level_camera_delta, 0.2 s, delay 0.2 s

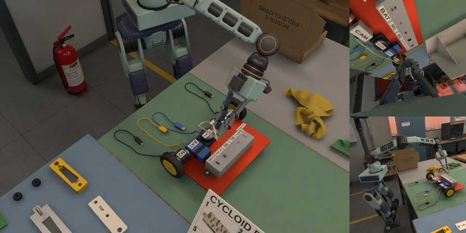R 121 834 650, -47 75 -47, 58 -15 -80, 17. Base. Camera 1029, -2 77 64, 100 2 0

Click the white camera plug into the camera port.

R514529461497482525483 B500500500
